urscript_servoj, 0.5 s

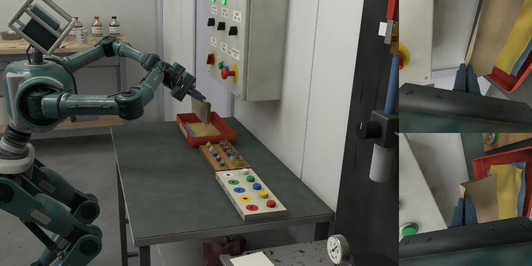R joints 92 26 -81 90 42 -76 -24, 653 -92 189, 82 -1 -57, -57 -1 -82, 2. L joints 112 25 -107 91 -126 63 -10, 651 93 191, 82 1 -57, -57 -1 -82, 2. Torso joints 247. Base. Camera 197 -1794 679, 24 91 -34, 97 -25 1
servoj([1.6053, 0.4589, -1.4082, 1.5771, 0.7334, -1.3255, -0.4241]) # right
rq_move(250) # right
servoj([1.9474, 0.4419, -1.8730, 1.5876, -2.1905, 1.0914, -0.1738]) # left
rq_move(250) # left
set_torso([0.247])
set_base([0.000, 0.000, 0.0000])

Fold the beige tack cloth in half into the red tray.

servoj([1.5559, 0.3789, -1.4793, 1.3397, 0.5728, -1.0835, -0.3990]) # right
rq_move(246) # right
servoj([1.8288, 0.3482, -1.9046, 1.3431, -2.3780, 0.9285, -0.1397]) # left
rq_move(247) # left
set_torso([0.244])
